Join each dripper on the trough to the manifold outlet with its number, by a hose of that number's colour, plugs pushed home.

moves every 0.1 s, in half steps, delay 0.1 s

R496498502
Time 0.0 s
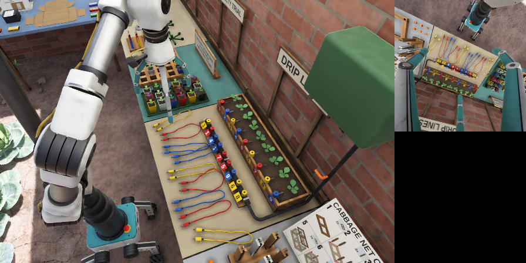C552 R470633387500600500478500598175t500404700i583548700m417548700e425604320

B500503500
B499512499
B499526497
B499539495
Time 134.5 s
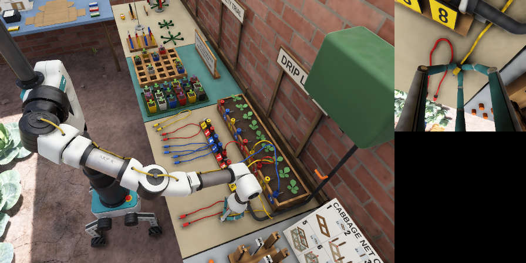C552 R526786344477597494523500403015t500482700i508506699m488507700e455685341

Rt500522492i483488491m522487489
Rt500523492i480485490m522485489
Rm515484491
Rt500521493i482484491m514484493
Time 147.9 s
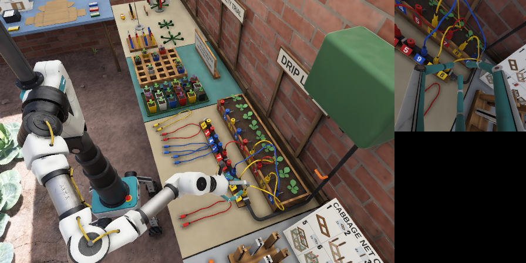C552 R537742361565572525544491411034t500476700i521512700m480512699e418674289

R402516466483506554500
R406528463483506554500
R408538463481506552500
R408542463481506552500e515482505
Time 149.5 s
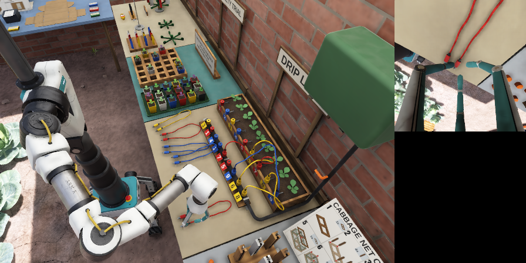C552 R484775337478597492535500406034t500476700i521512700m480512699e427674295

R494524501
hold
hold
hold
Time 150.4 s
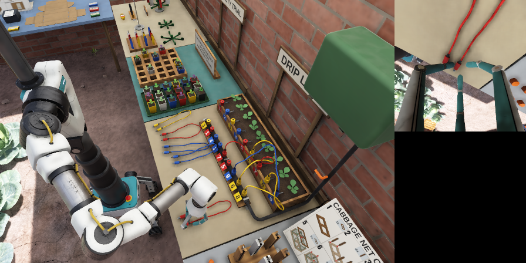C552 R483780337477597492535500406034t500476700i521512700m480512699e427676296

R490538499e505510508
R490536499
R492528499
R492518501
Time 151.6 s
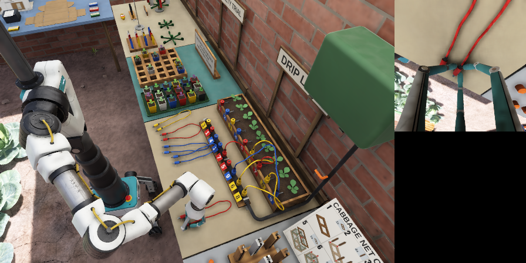C552 R482786336478597491536499407017t500484700i511508698m486509700e428678297

Ri499498501m500499499
hold
Rt500501499i503500501m502498499
Rt500509497i494495498m512493496
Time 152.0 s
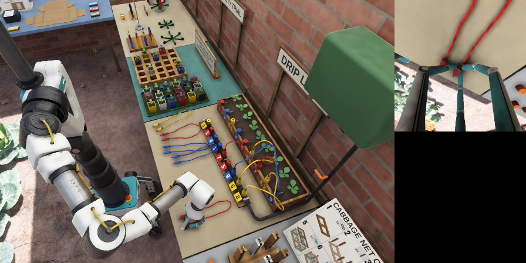C552 R482786336478597491536500407016t500484700i509507698m486509700e428678297

Rt500517494i485490494m521488492
R494504501t500522492i478486490m524484489
Ri482486491m516485492
Rt500520493m513484493
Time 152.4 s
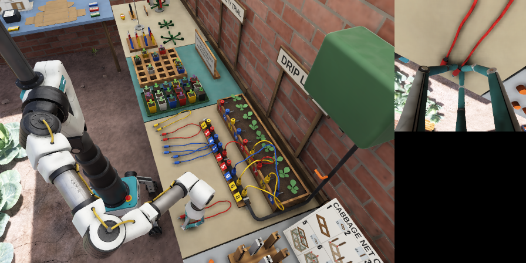C552 R482787337478597491536500407007t500486698i505506697m495507697e428678297

Ri483485491
hold
Rt500521493i482487491m519485490
hold
hold
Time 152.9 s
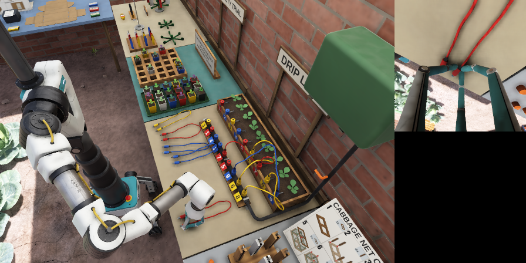C552 R482787337477597491536500407007t500486698i505506697m495507698e428678297

R496494498
R496484500
R498468504500500498500
R503452514503498494500t500518494i485489493m514487492
R513446531509496485500t500515495i489491495m510489494
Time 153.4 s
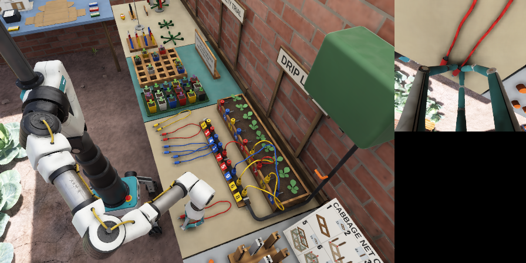C552 R482785336478597491536500407007t500486699i505506697m496508697e427677296

R521446544511494475500
R530450561517492466500
R537454571520490460500t500515495
R540460578524488457500
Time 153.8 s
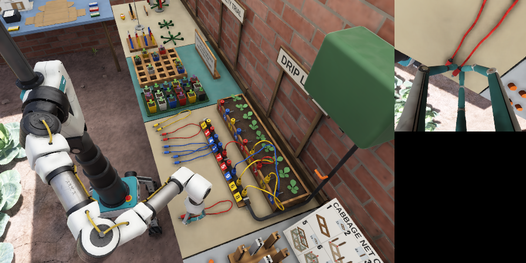C552 R486777343490599497539501408008t500486699i505506697m495508697e424674292

R540462580524488455500
R540462580524488455500
R542464580524488455500
R542464580526488455500
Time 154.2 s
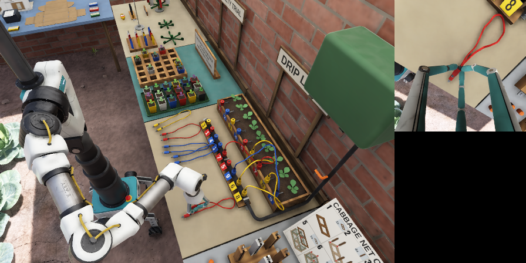C552 R494772356513599509545502411008t500486699i505506697m495508697e420673290

R543466582526488455500
R542466580525488453500
R542466580523488453500e483512494
R542468580523488453500t500516495i487490494m512488494
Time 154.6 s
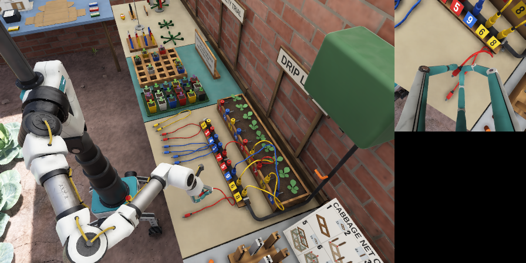C552 R503766369535591523551502414008t500486699i505506697m495508697e417675288

R542468580524486455500t500515495i489490494m511489494
R543468582526486455500
R543468582526486455500
R543470582525488453500
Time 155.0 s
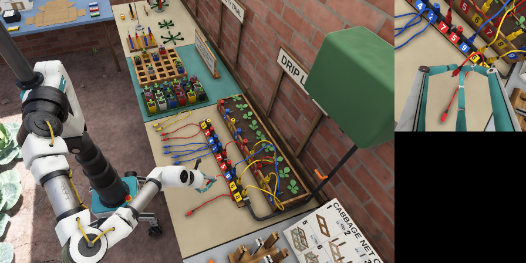C552 R511761382553577537557500418008t500486699i505506697m495508697e416680290

R544472580525488453500t500517494i486489493m513488493
R547478582525488453500t500519493i484488492m516487492
R549482581523488453500t500521492i481486490m518485490e467626554
R553492581523488453500t500515496i489490495m510489495e457648575
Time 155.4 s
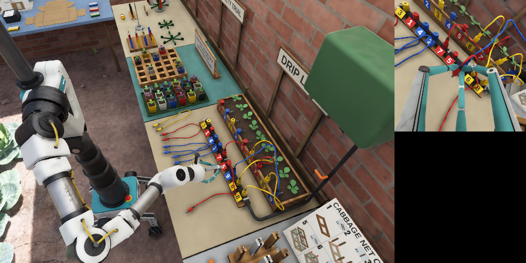C552 R519755395566557549562497421007t500486699i505506697m495508697e413694295

R554500579524488455500e450662598
R551512569522490460500t500517494i486489493m513488493e445658612
R544524558518492464500t500519493i484488492m516487492
R532538539513496474500t500521491i481486490m518485490
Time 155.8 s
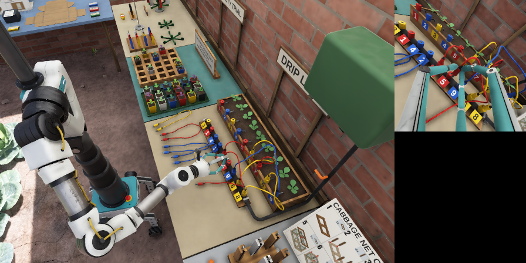C552 R528754408572534560566492425007t500486699i505506697m495508697e407717310

R521548524508498483500t500518493i485488492m514487492
R515548509t500514495i489490494m510489495
R514542501
R514530497
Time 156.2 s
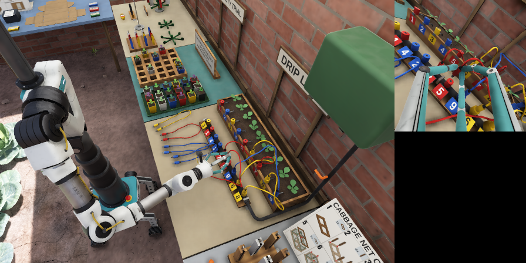C552 R532760412574525563566490426008t500486699i505506697m495508697e402728322

R514516495500500498500
hold
hold
hold
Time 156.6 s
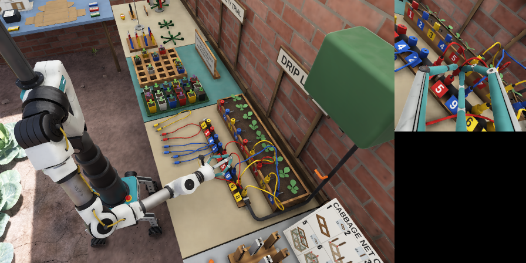C552 R534764411574524563566489426008t500486699i505506697m495508698e402729324

hold
R498502502t500517494i486488493m514488493
R498506504500500498500t500519493i484487492m516486492
R498512504i484486491
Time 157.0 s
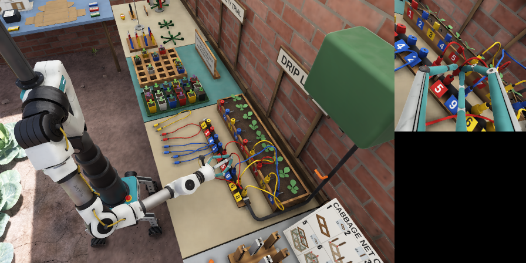C552 R535764411574524562566489426007t500486699i505506697m495508697e402730324

R498518502
R498522500500500498500t500519493
R498524498
R498530496t500521492i482486490m518484490
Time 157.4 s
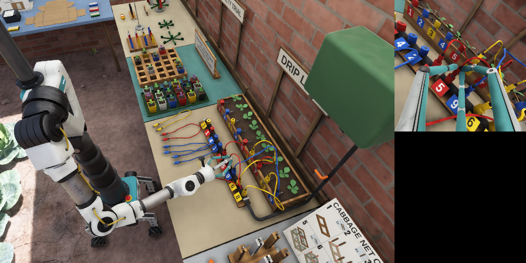C552 R535766412574523563566489426007t500486699i505506697m496508697e401732327

R497534494t500524491i478484488m521482488
R499538494t500526489i475483486m523481486
R497540492t500527489i473482485m524480485
R499542488
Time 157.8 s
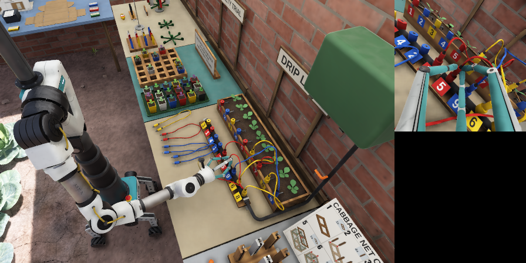C552 R535768412574521563566488426007t500487698i507506697m498508697e401733330

R499542486
R498534484
R500534484
hold
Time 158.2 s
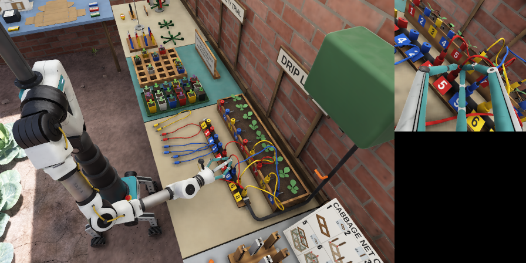C552 R535770411574520564566488426008t500486699i508505697m500507696e401734331

hold
R499532486
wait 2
R499522490
R497514494t500522492i476487489m516486490
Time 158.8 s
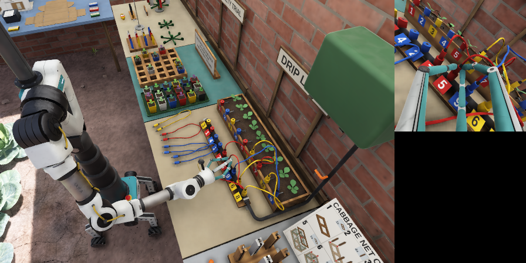C552 R535770411574520564566489426008t500485699i509505697m501506696e401734331

R498506498t500508498i492495497m505495497
R498498502t500499500i501500500m499500500
R498498502496500502500t500499500i501501500m499500500
Rt500499499i501501500m498501500
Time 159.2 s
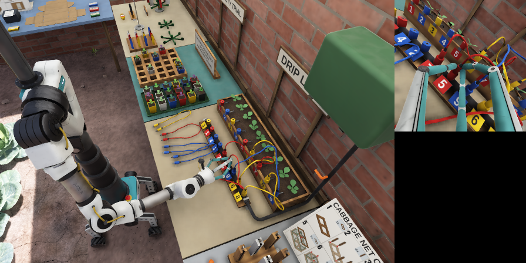C552 R535770411575523563566489426013t500482700i512506698m500507696e401733329

Rt500499499m498501500
Rt500496500i504503500m492503501
Rt500493500i508505501m485504502
Rt500495500m486503502
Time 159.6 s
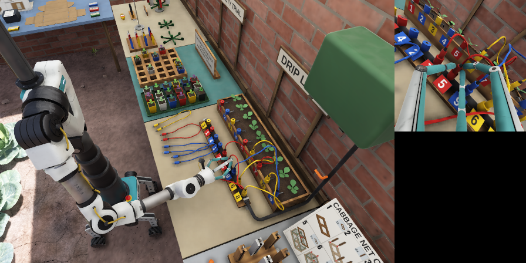C552 R535770411574523563566488426024t500477699i516509698m491510697e401732329

Rt500499500m490502502
hold
R496496500m497500501
R489494495
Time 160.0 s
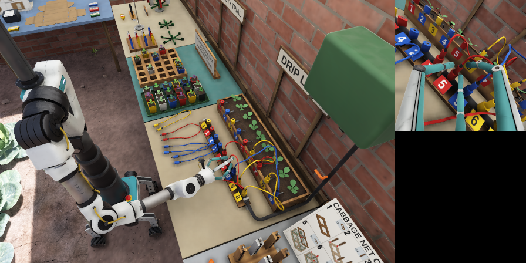C552 R535770411574523563566488426033t500476699i520511699m481512699e401732329

R483490488
R469486477498502504500
R459480470499504508500
R459474470496510517500
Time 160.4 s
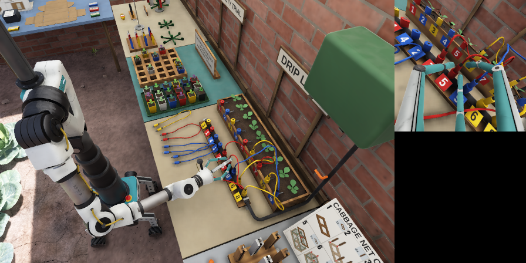C552 R531768408574525562566489426033t500476699i520511699m480512700e398731324

R461472474495516527500
R470468481492520535500
R474468485490522541500
R474470487488524543500
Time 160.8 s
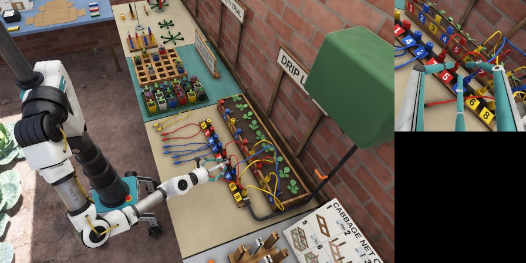C552 R526764404574541553559498419034t500476699i520511699m480512700e402721311

R474472487489526545500
R474472487489526547500
R475472489489526547500
R475474491487524548500
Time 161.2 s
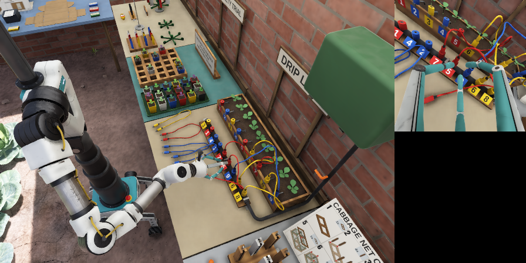C552 R523762401569560540546506412034t500476699i520511699m480512700e412708304

R473476495487524548500
R472478499487524548500
R470482503489524547500e561468524
R468482505489524547500
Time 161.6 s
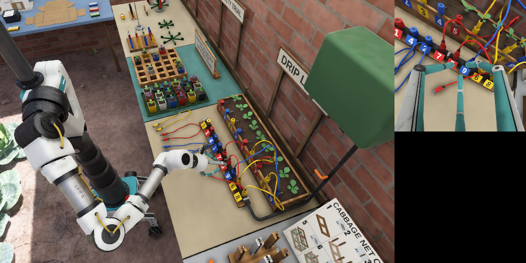C552 R519760399558576529534510407034t500476699i520511699m480512700e421702306

R470484505489524545500
R470488505489524545500
R474492505489524545500
R478502504487526548500
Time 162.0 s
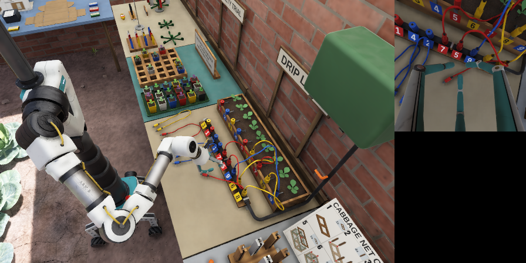C552 R514760399541589518520511403034t500476699i520511699m480512700e430700312

R482510504487526548500
R486516505489526547500
R488520505489526545500
R488522505489524545500e549492565
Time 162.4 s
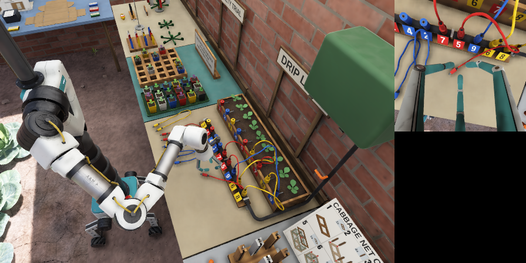C552 R510763399519598508504507400034t500476699i520511699m480512700e438699322

R488524505489524545500
R488530503490522541500
R490536503492520537500
R490546501493516527500
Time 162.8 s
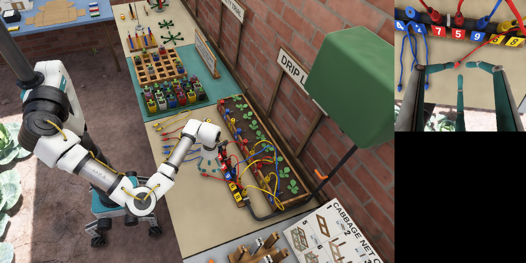C552 R507768398497600501491501400034t500476699i520511699m480512700e444699332

R492552501496510517500
R494548501
R494538503
R496524500
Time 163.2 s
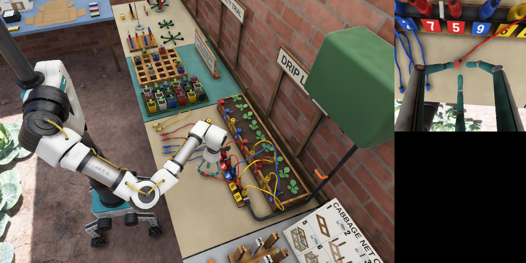C552 R506775398490599500486498401034t500476699i520511699m480512700e445701337

hold
hold
hold
hold
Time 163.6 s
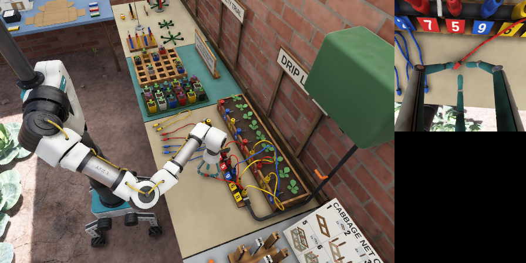C552 R506777398490599500486498401034t500476699i520511699m480512700e445702337

R498504502500502502500
R496512502500504502500
R496522502500506504500
R494530503500508504500
R494534501
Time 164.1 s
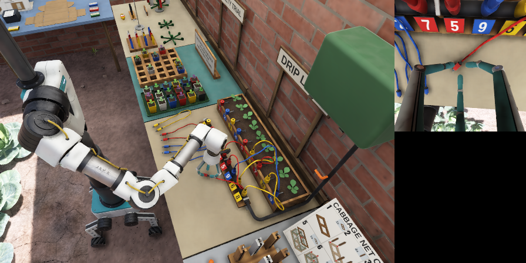C552 R506780398488599500484498401034t500476699i520511699m480512700e444703338

R494534501
R494526501
R494520501
hold
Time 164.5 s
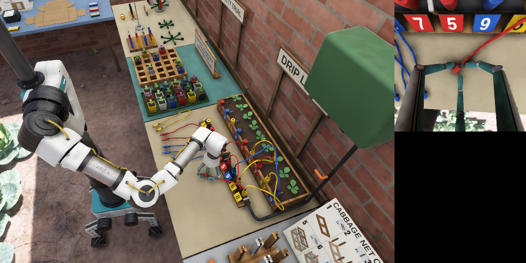C552 R505785398487599501482498402034t500476699i520511699m480512700e444704339

hold
hold
R498498502
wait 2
Rt500504501i497499501m505497500
hold
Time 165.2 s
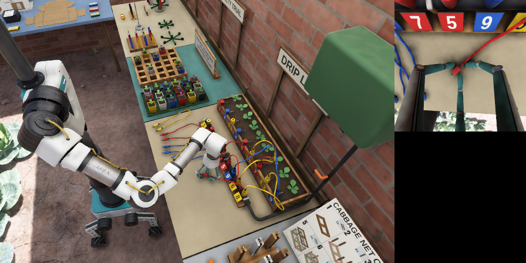C552 R505786398487599501482498402033t500476699i520511699m480511700e443705339

Rt500505500i496498500m505497500
Rt500506500i495497500m505497500
Rt500506500i495497500m505497500
Rt500506500i496497500m505497500
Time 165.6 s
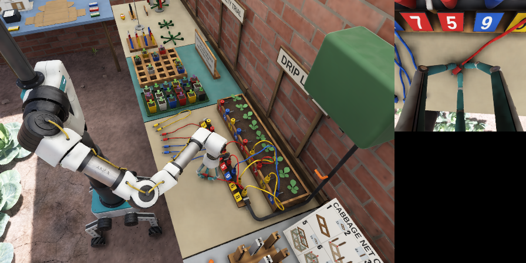C552 R505786398487599501482498402019t500484700i514508700m487507700e443705339

Rt500502499i499499499m501499499
Rt500507497i493496497m507495497
Rt500511496i487492495m512492495
Rt500514496i485491495m515490494
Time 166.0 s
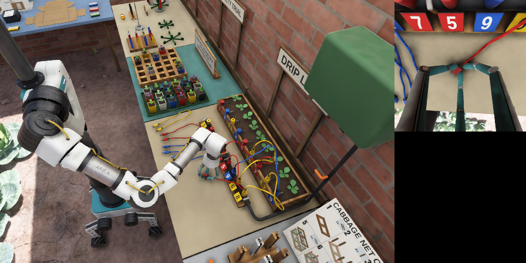C552 R505786398487599501482498402014t500486699i511507699m489507699e443705339

hold
hold
Rt500509497i493493497m507493497
hold
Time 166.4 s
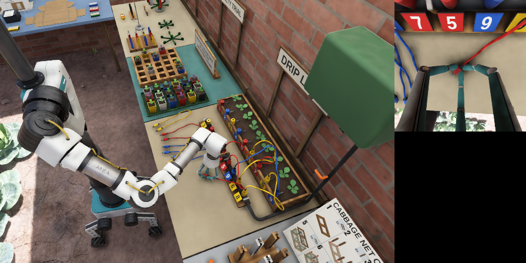C552 R505786398487599501482498402011t500486699i509507699m493507699e443705339

hold
hold
R498490502t500511496i490492495m509491496
R498478502t500516495i485489493m514488494e506488495
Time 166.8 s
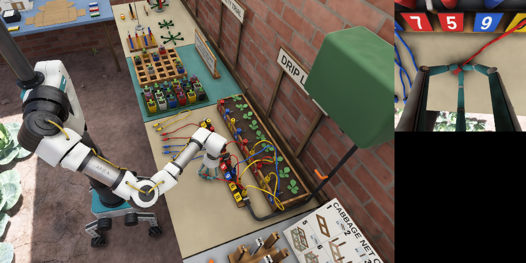C552 R505786398487599501482498402011t500486699i509507699m492507699e443705339

R498458504500498498500i484489493m515488493e507482487
R501440506501496492500t500517494m514488493e506478479
R503426512502492484500i485489493e501480470
R506416519503486474500e496480462
